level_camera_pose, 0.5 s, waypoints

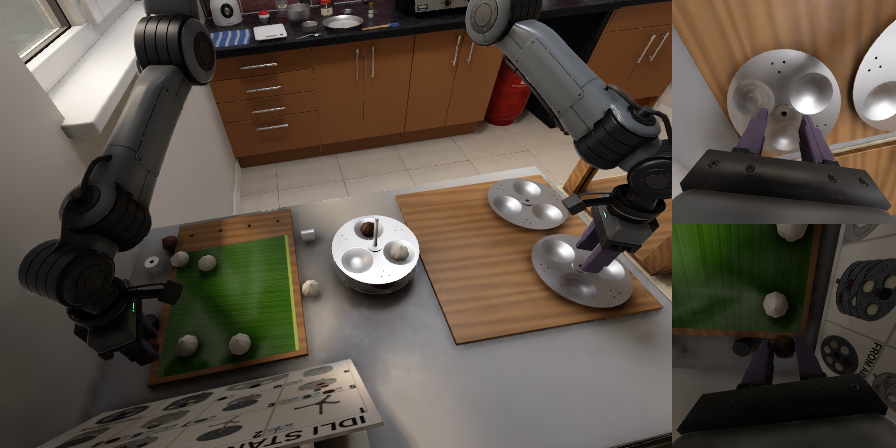R -341 512 213, -4 100 -2, 40 0 -92, 32. L 462 525 376, 0 100 0, 31 0 95, 45. Base. Camera 587, -4 74 68, 100 5 0
R415628303496600498540500408032 L615631344500600500531500595045 B500500500

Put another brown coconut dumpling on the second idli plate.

R442626308493599486589500454031
